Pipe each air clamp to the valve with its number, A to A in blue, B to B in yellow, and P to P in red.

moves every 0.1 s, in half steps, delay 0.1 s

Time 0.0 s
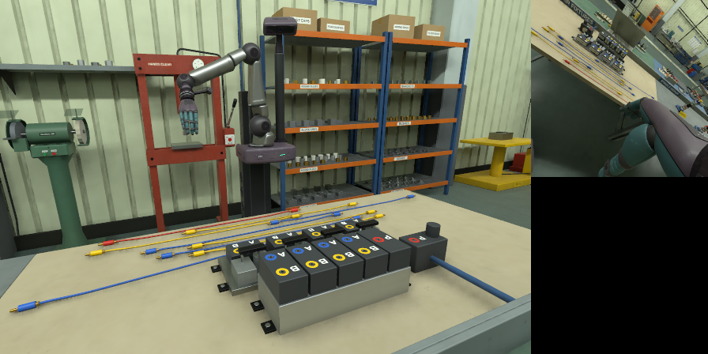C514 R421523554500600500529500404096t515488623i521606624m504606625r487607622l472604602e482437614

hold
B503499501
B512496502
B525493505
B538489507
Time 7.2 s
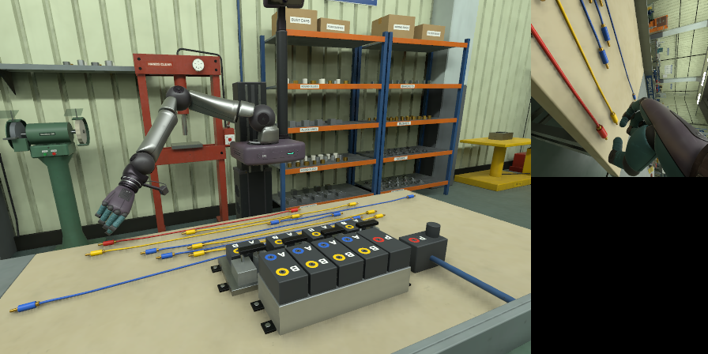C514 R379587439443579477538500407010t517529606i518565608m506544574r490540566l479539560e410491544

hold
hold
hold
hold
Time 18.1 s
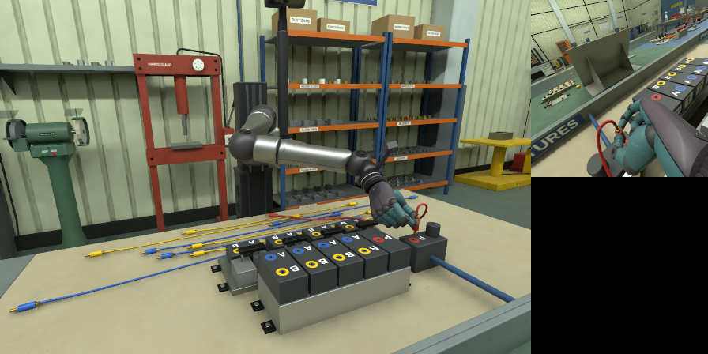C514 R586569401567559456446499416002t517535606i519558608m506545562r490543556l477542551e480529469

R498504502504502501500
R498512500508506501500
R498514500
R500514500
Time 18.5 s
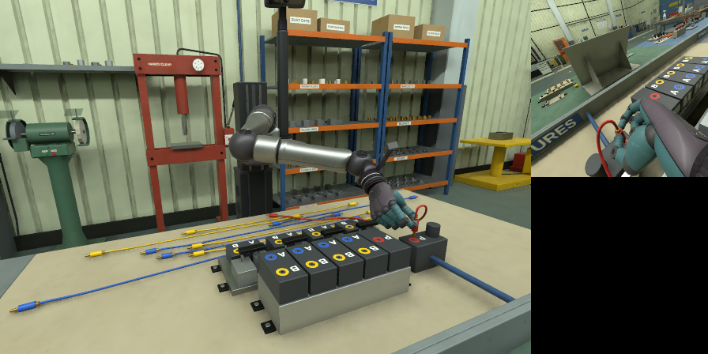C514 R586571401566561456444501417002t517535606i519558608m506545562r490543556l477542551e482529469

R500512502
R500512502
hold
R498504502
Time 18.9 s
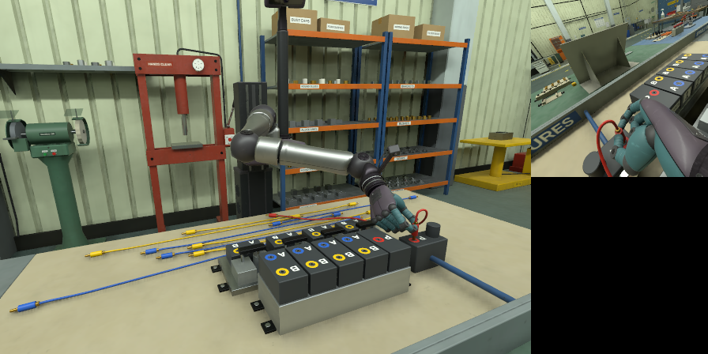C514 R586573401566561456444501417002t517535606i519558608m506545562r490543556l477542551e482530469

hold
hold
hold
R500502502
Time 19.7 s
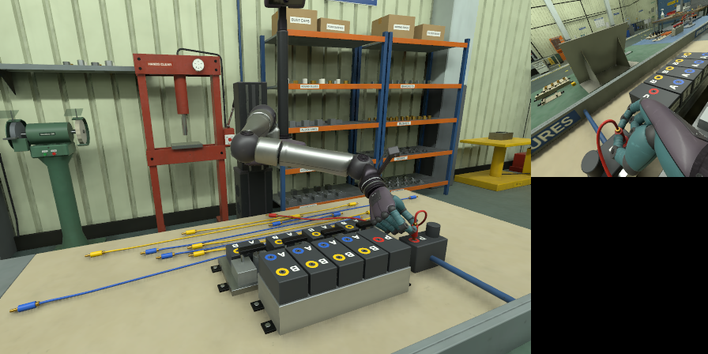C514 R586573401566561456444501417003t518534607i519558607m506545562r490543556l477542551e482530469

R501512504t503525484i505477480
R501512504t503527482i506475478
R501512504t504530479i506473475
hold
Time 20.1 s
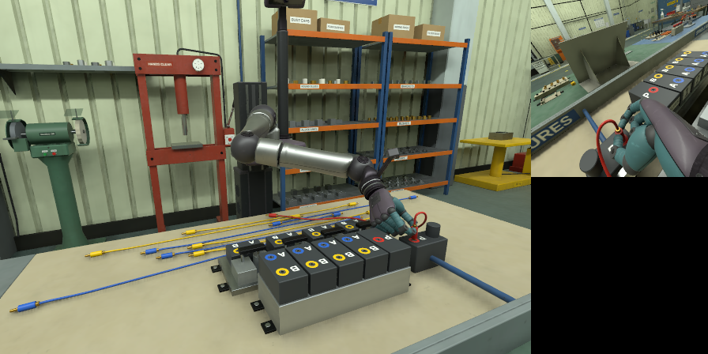C514 R586575401566561456444501417002t518535607i519558607m506545562r490543556l477542551e482531469

Rl501500500
hold
hold
R500504502t501516491i503483489
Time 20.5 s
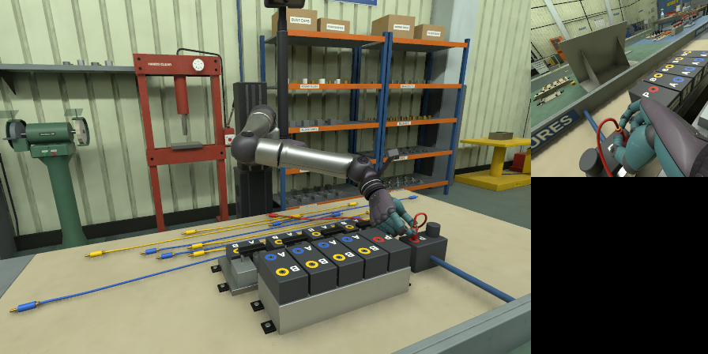C514 R586575401566561456444501417002t519536607i519559607m506545562r490543556l478542551e482531469

R500498502t500499500i500499500l499500500
Rt500498500i500502500
R501496504t500496501i500504500
R500490502l501500500
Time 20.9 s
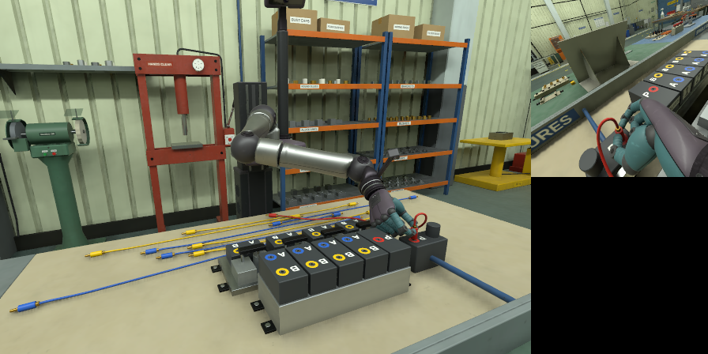C514 R586575402566562456444501417005t519533607i519561607m506545562r490543556l477542551e482531469

R500484500498500500500t500498500l501500500e500500500
R498476498489500504500m500500501r500500501l501500501e504496499
R498474498482500509500t499499499i499500500m500499505r500498504l500500503e509492497
R498478500482500509500m500499506r500499503l501499503e509490497
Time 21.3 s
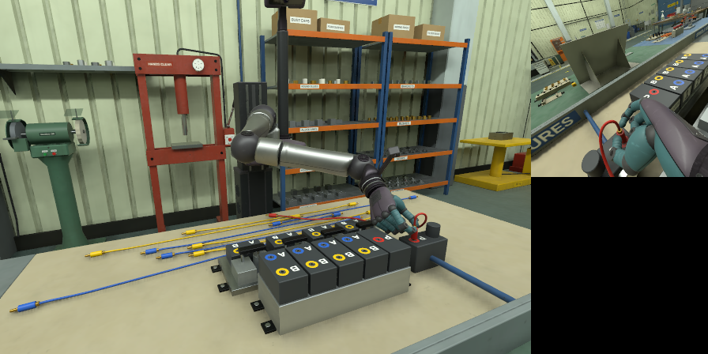C514 R586572401564561454444496417008t518531607i519563607m506545564r490542557l477542552e483530469

Ri499501501m500500506r500498506l501498505e504496499
Rm500500506l501499503
R500498502500500502500m500499505r500500504
Rm500499504r500500502l500500502
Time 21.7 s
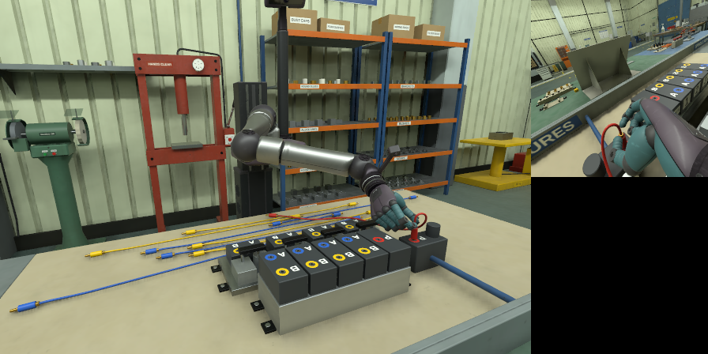C514 R586571401563560451444491418008t518531606i518564608m506544572r490540563l478540556e483529469

Rr500500502
Rr500500502
R498498502t500505500i501495500m500500501r500500502l501499502
R496500501
Ri501495500
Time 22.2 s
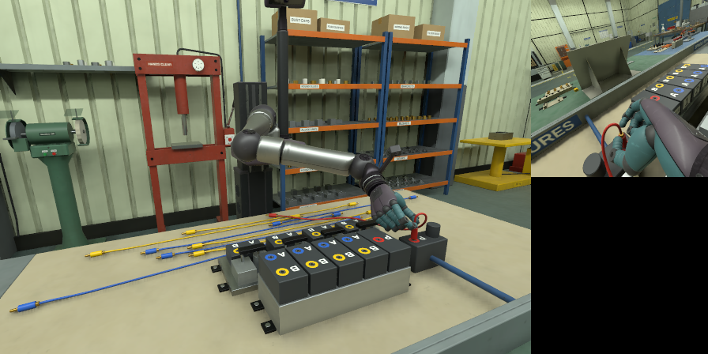C514 R586571401562561451444491418005t518533607i518561608m506543574r490540566l478539559e483529468

R496500501i500497500
R498502502
R498504502t500498500
R498510502t500502498i501495498m500500499r500500499
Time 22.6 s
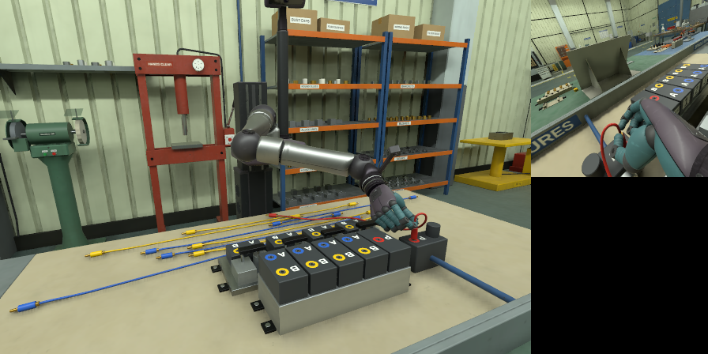C514 R586571401562561451444491418000t518536607i519558608m506543574r490540566l479539559e483529469

R500514502t501509495i502489494m500500497r500500497l501500498
R499520504t501514492i503486491
R499524504t500509496i502490495m500500497r500500497l501501497
R501532504t499507497i501492496m500500497r500500497
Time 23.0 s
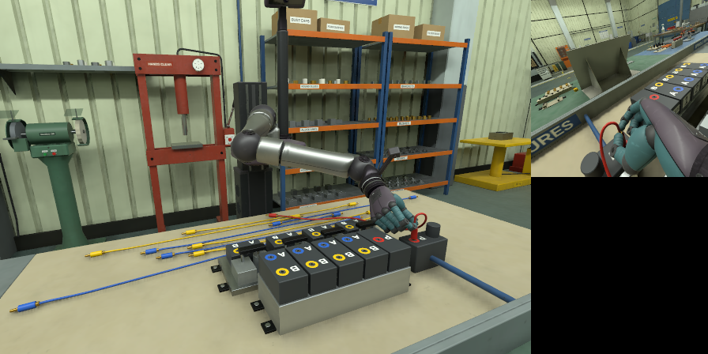C514 R586572401563560451444491418000t520536605i519556607m507544571r490540564l479539557e483530469

R501536504m500500497l501500498
R504538503t498506498i500493497m500500497r500500497l500500498
Rm500500497l500500498
R501532506i501492497m500500497r500501497l500500498
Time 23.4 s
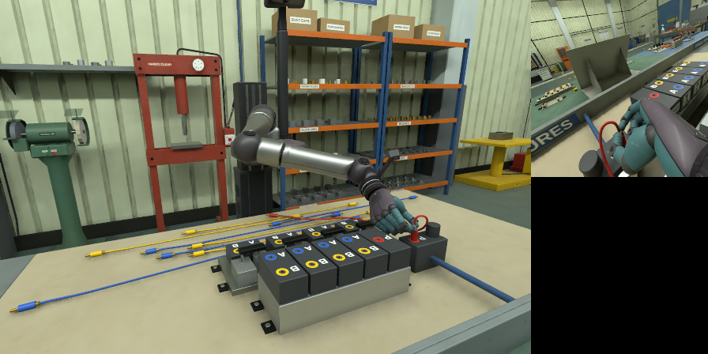C514 R586573401563560450444490418000t521536605i519555606m507544568r490540560l479540555e484530469

Rt498508497m500500497r500501497l500501498
Rt498509496i502490496m500500497l500501498
Rm500501498r500501498
Rl500501499
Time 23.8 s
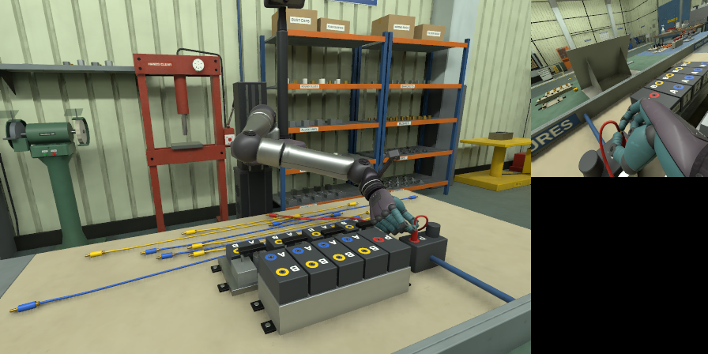C514 R586574401562560450444490418000t523536605i521555606m507544564r490541557l478541552e484530469

Rt496509496m500501499r500501499l500501499
Rt497509496
R502518502t496506497i498493497m500500501r500500501l500500501
R502506502t495500500i497500500m500499506r500499504l500500503
R500500502t495494502i497507502m500497508r500499508l500499505
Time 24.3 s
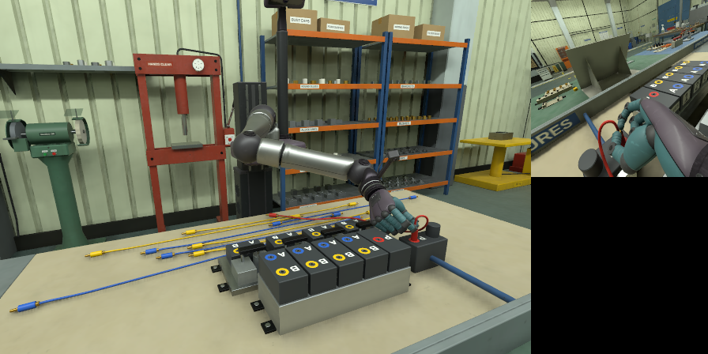C514 R586574401562560450444490418000t522536605i520556606m507545564r490542557l478542552e484530469

R500496502t496493503i498509502m500499508r500499507l501498506e496502501
R498492502t496492504i498510503m500499504l501498505
R498488502t496493502m500501504r500500502
R493474507i500501500r500500502
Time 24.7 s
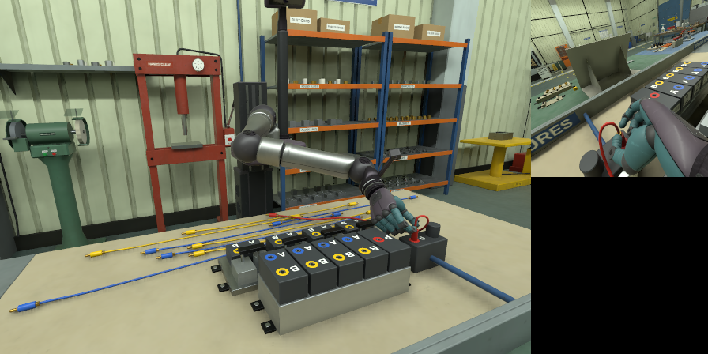C514 R586573401562561451444491418009t518530607i517565608m507543572r490541565l479539558e483530469

R482452513t500500499l500500501
R463434531502500502500t501502499
R442424548505500509500e439452505
R430438562511498520500e438444507
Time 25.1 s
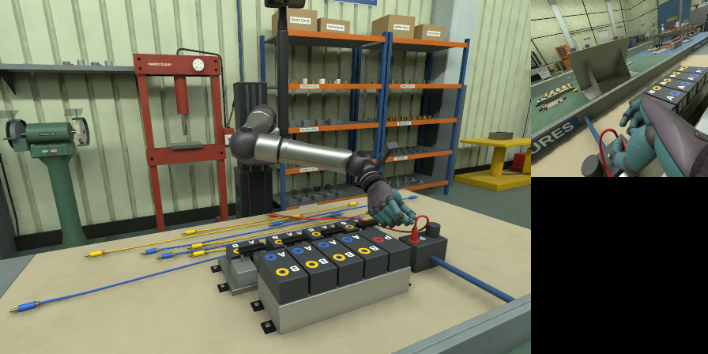C514 R581564405561562451444491418010t517529607i518565608m507543574r490541566l479539560e478524469

R424460569517498531500e446444508
R426486573522498538500
R427504576526498541500
R430514574528498543500
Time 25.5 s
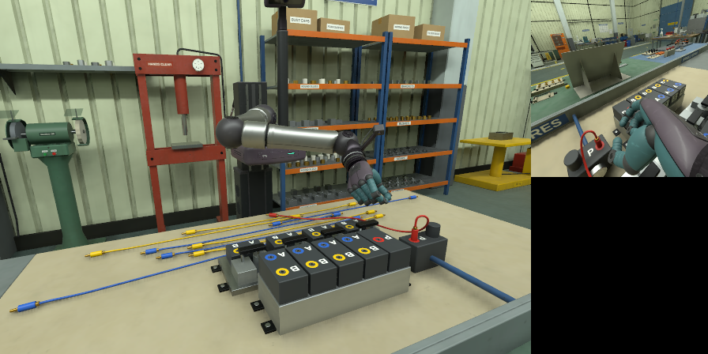C514 R570559415551575458446490416010t518529606i518565608m507543574r490541566l479539560e469515470

R430520574527498545500
R432522574527498545500e489464504
R432524574527498545500e489468504
R432524572528498543500e491474505
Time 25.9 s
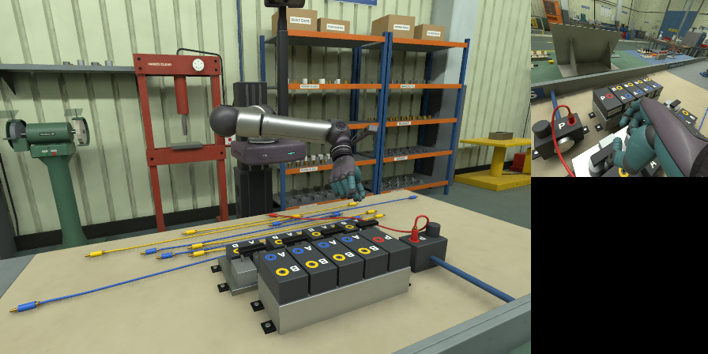C514 R558563428531591471450490414010t518529606i518565608m507543574r490541566l479539560e466508471

R432524572528498543500e495470503
R432524572527498545500e504476501
R434524573527498545500e510464500
R434524573525498544500e518442501
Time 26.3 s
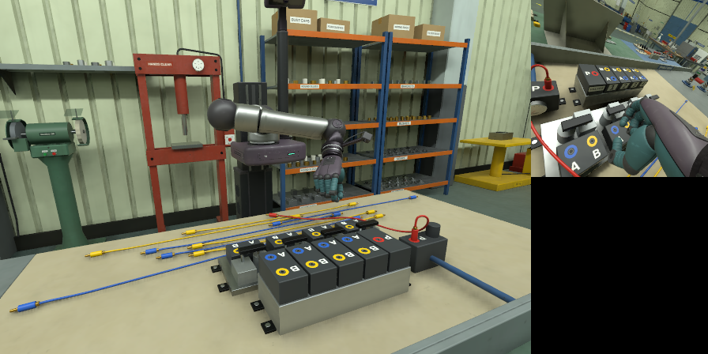C514 R545568440507599486453491412010t518529606i518565608m507543574r490541566l479539560e466503471

R432524572526498542500e525418506
R432524572526498542500e537408508
R432524572528498543500e547410509
R434524573527498545500e557414509
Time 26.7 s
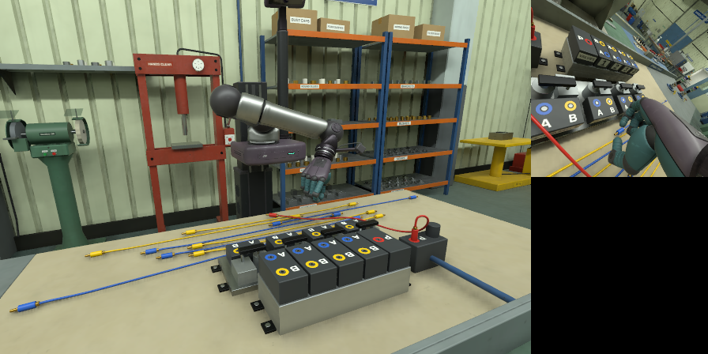C514 R533572453483599500456493410010t518529606i518565608m507543574r490541566l479539560e471489473

R432522572525500544500e564428508
R432522572526500542500e562448506
R432524572526500542500e564460504
R432526570528498543500e572464505
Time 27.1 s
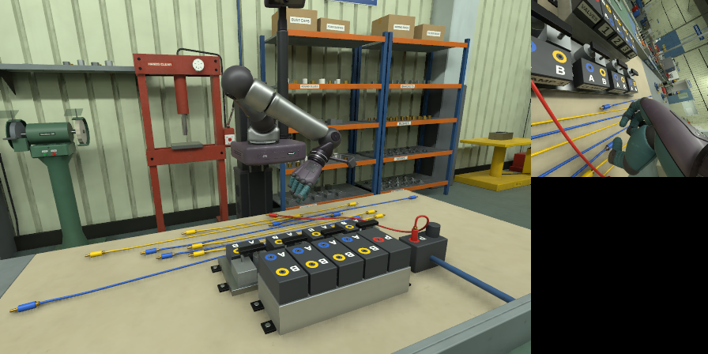C514 R521576465459590514458496409010t518529606i518565608m507543574r490541566l479539560e481479474

R432526570526498542500e573480501
R432530572523498536500
R432536572518500529500e540520488
R444542560511500518500e540518490
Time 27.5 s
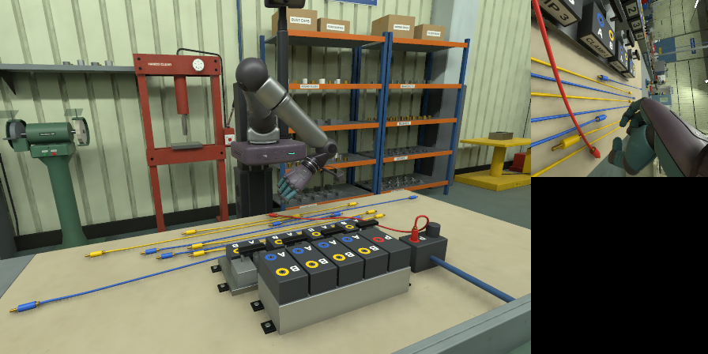C514 R509580477440575526460499408010t518529606i518565608m507543574r490541566l479539560e490477473

R461542540e536518491
R480532523
hold
hold
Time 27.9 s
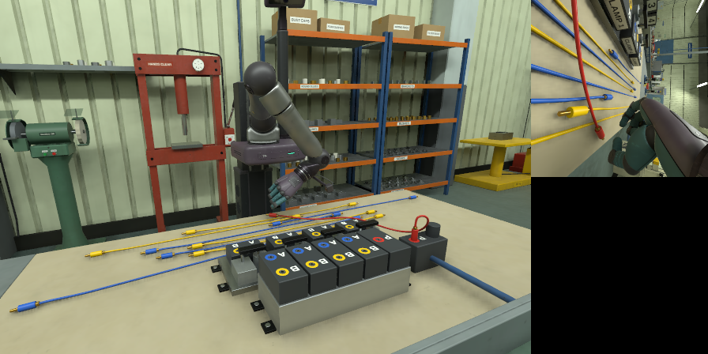C514 R503587484435571528460500408010t518529606i518565608m507543574r490541566l479539560e495480472

R498500502500500500500
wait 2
R501514504498500498500
R503530507499498496500
R505542509497498493500
